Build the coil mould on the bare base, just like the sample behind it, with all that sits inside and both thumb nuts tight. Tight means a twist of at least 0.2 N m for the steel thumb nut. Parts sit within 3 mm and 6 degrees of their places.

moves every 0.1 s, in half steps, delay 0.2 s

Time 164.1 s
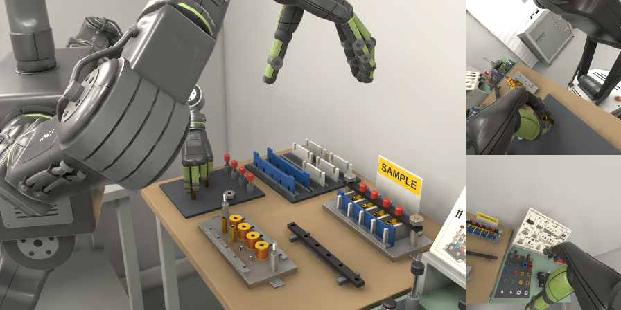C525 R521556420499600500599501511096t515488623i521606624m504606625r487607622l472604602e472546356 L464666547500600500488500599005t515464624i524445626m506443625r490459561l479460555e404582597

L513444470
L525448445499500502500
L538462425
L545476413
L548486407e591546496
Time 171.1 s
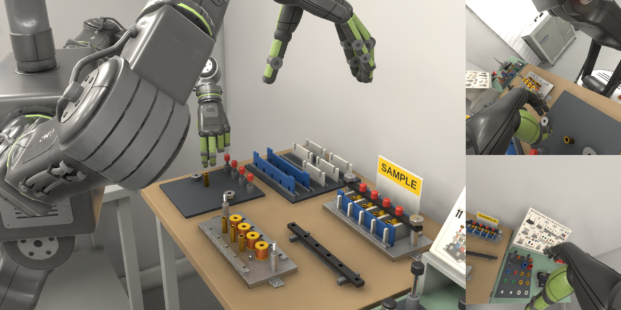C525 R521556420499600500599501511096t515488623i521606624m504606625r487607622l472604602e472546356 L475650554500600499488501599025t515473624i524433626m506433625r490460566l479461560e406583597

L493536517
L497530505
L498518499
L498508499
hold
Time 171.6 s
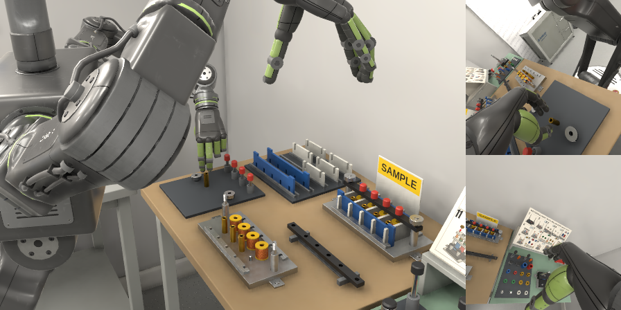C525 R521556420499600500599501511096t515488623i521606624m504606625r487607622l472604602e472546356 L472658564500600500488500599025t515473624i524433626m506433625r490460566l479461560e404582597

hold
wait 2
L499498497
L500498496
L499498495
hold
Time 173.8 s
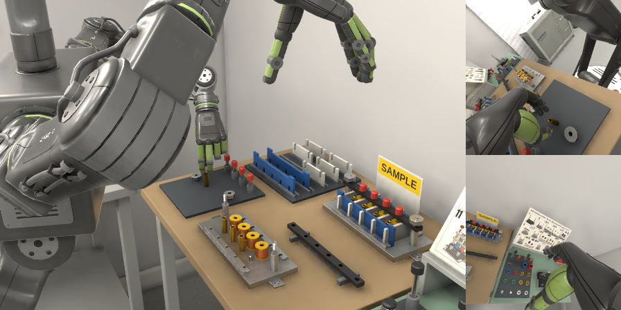C525 R521556420499600500599501511096t515488623i521606624m504606625r487607622l472604602e472546356 L472659564500600500488500599025t515473624i524433626m506433625r490460566l479461560e405582597

L497514498502498501500
L498520499
L498520499
L497514498
L498508499
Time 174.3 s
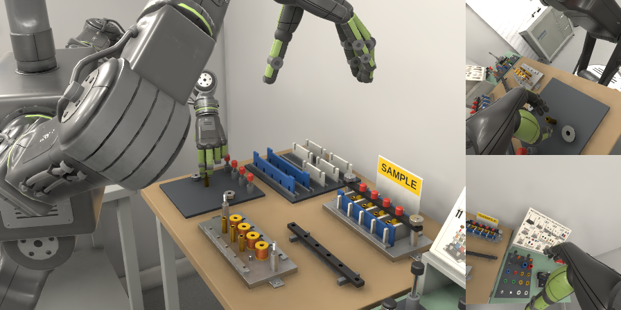C525 R521556420499600500599501511096t515488623i521606624m504606625r487607622l472604602e472546356 L472663564500600501487499599025t515473624i524433626m506433625r490460566l479461560e406583597

L498504499
hold
hold
Lt500495500i500506500m500505500
hold
Lt500495500i500507500m500505500
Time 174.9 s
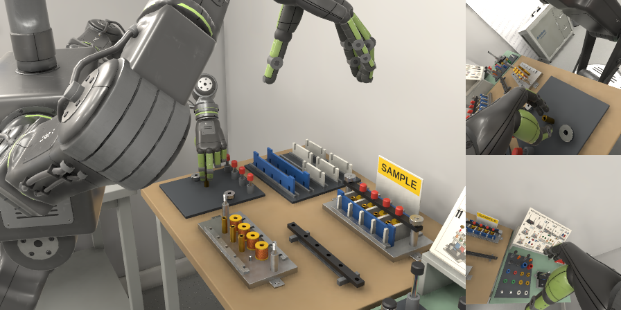C525 R521556420499600500599501511096t515488623i521606624m504606625r487607622l472604602e472546356 L472665564500600501487499599025t515473624i524433626m506433625r490460566l479461560e406584597

Lt500495500i500507500m500505500
Lt500496500i500507500m500505500
Lt500495500i500507499m500505500
Lt500495500i500506499m500505500
Lt500497499i500503499m500501499
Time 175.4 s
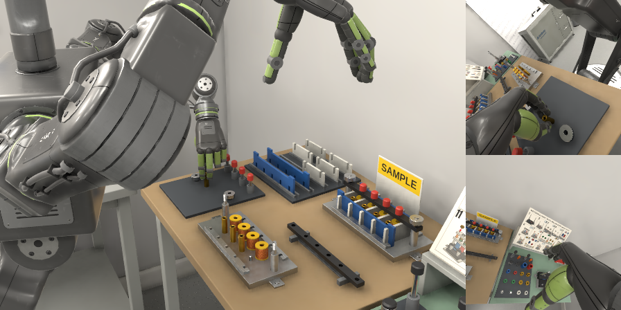C525 R521556420499600500599501511096t515488623i521606624m504606625r487607622l472604602e472546356 L472665564500600501487499599008t515465625i524443626m506441625r490460566l479461560e406584597

Lt501495498m500501499r500499498l500499498
Li499502499r500500497l500500497
Lm500502499
Lr500500497l500500498
hold
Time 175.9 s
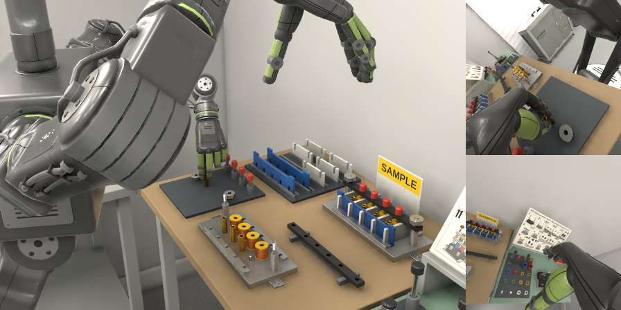C525 R521556420499600500599501511096t515488623i521606624m504606625r487607622l472604602e472546356 L472665564500600501487499599005t515464625i524446626m506442626r490460565l479461559e406584597

hold
L499474497r499499498l500499499
L499448497
L498430496
L498424492
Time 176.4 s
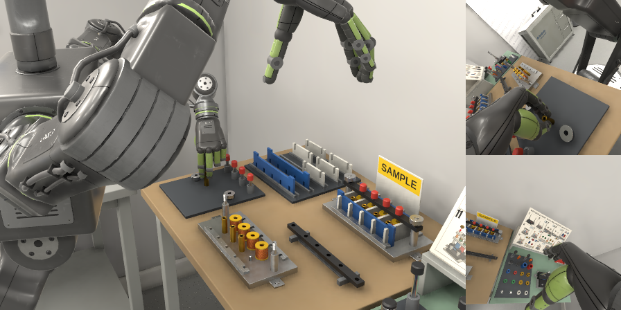C525 R521556420499600500599501511096t515488623i521606624m504606625r487607622l472604602e472546356 L472663564500600501487499599005t515464624i524446626m506442625r490459561l479461556e406583597

L508432467
L517448440
L525466419
L528480410
L531488404498502499500
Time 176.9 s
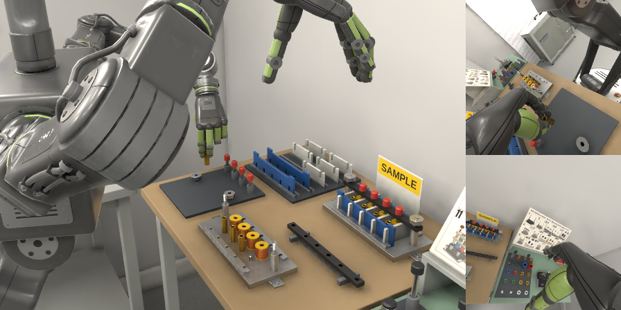C525 R521556420499600500599501511096t515488623i521606624m504606625r487607622l472604602e472546356 L474646557500600501487499599005t515464624i524446626m506442625r490459561l478460555e404581597

L529494403e570528500
L528496402e576526494
L528494402e582528488
L528496402e585532483
L529494403e589526476
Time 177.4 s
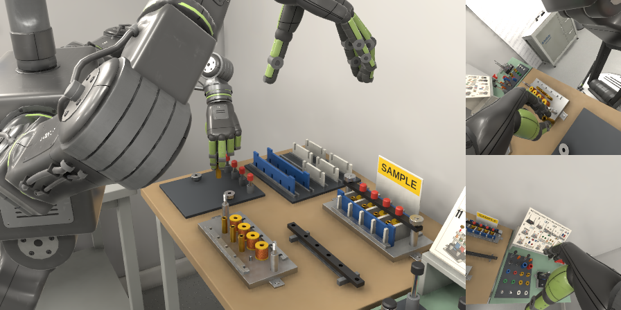C525 R521556420499600500599501511096t515488623i521606624m504606625r487607622l472604602e472546356 L483643531501600501488499599005t515464624i524446626m506442625r490459560l478460555e421589597

L529496403498498499500
L529496403
L528496405
L527498407499500497500
L526504413
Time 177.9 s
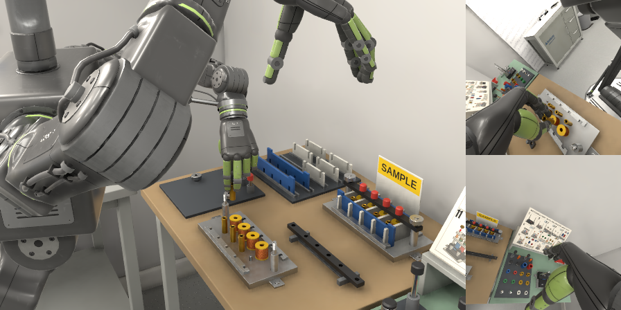C525 R521556420499600500599501511096t515488623i521606624m504606625r487607622l472604602e472546356 L492643504500600500487500599005t515464624i524446626m506442625r490459561l478460555e446596589

L524512421
L519530441
L511548462498500499500e522524471
L503552483
L499546497
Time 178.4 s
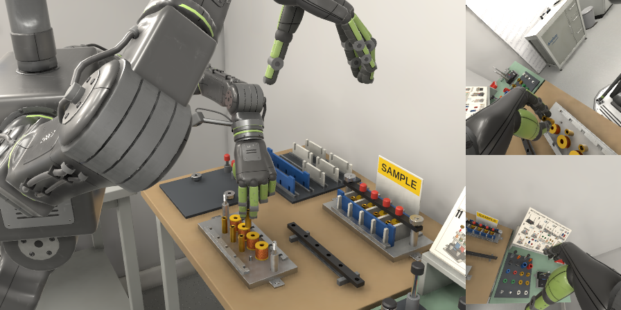C525 R521556420499600500599501511096t515488623i521606624m504606625r487607622l472604602e472546356 L499646482501600500487500599005t515464624i524446626m506442625r490459560l478460555e466602574

L496536502
L497524501
L499512502
hold
hold
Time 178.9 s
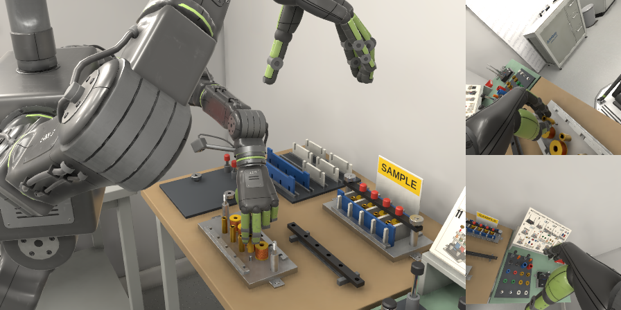C525 R521556420499600500599501511096t515488623i521606624m504606625r487607622l472604602e472546356 L500658479501600500487500599005t515464624i524446626m506442625r490459560l478460555e466608572

hold
hold
hold
Lt501496499m500503498
L498498503
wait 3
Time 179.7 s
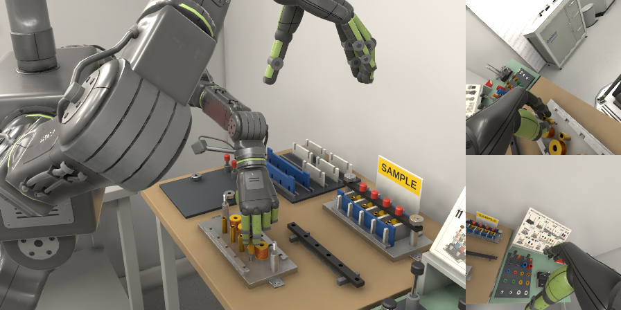C525 R521556420499600500599501511096t515488623i521606624m504606625r487607622l472604602e472546356 L500659480502600500488500599005t515464624i524446626m506442625r490459560l478460555e465608572

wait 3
L498498499501498503500
L498500499501498505500
L498502499503500506500
L498502499501500505500
L497504501501500503500
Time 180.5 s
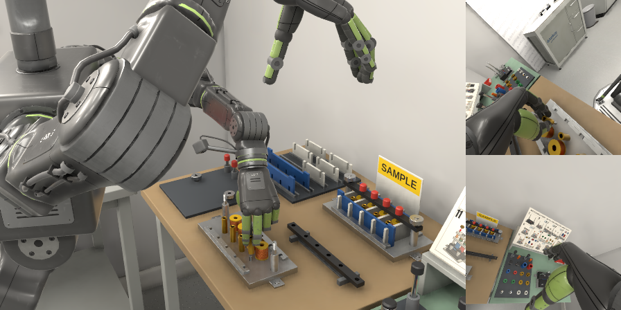C525 R521556420499600500599501511096t515488623i521606624m504606625r487607622l472604602e472546356 L500659480499600500487499599005t515464624i524446626m506442625r490459560l478460555e466608571

L497506501
L497508501
L499510502
L499514502
L497514501
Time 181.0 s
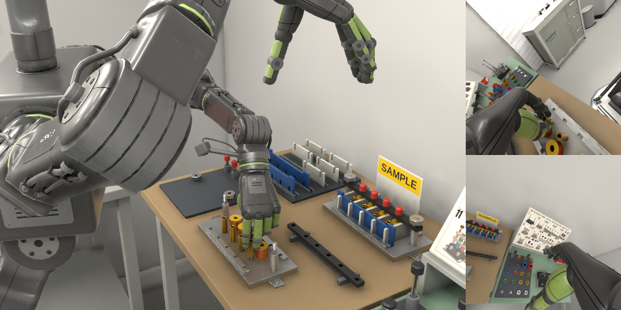C525 R521556420499600500599501511096t515488623i521606624m504606625r487607622l472604602e472546356 L500661480497600501487498599005t515464624i524446626m506442625r490459560l478460555e466609570

L497508501
hold
hold
hold
Lm500502500
hold
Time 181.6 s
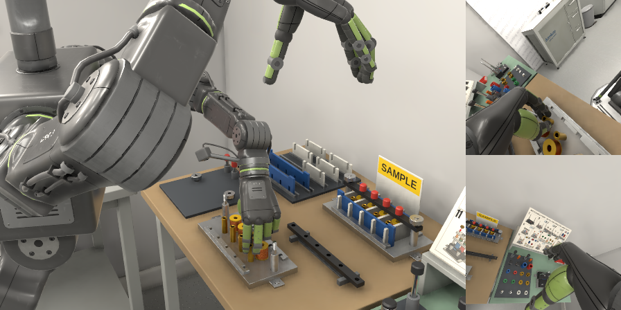C525 R521556420499600500599501511096t515488623i521606624m504606625r487607622l472604602e472546356 L499664480497600501487498599005t515464624i524446626m506442625r490459560l478460555e466610570

hold
Lt500498499i500501499m500501499
Lt500501500i500501500m500500499
Lt500502500i500498500m500498500
L497498501500498500500t500504500i500496500m500496500
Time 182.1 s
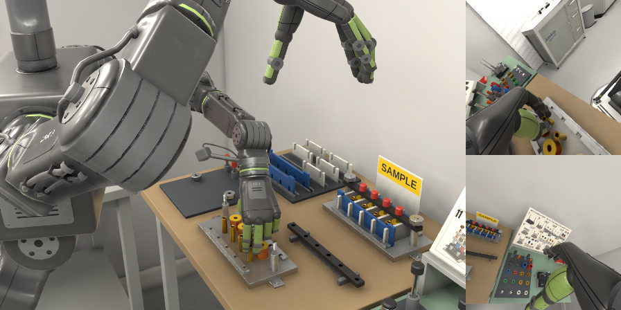C525 R521556420499600500599501511096t515488623i521606624m504606625r487607622l472604602e472546356 L500664480497600501487498599006t515465624i524446625m506442625r490459560l478460555e466610570

Lt500507500i500488500m500493500r500500501l500500501
L497496501500500500500t500504500i500491500m500496500r500501503l500501502
L497476501l501501503
L500454504t500504500i499495500m500496500r500501503
L507442523501498498500t500516500i500484500m500484500r500500502l501500502
